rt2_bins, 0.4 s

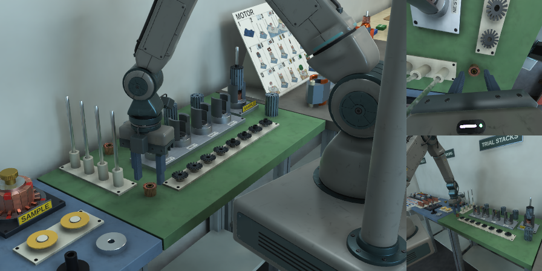R 456 198 827, 0 0 -100, -89 -45 0, 45. Camera -407 765 1407, 69 -58 -43, -65 -76 -1

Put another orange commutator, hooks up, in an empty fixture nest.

0 129 129 109 126 128 109 150
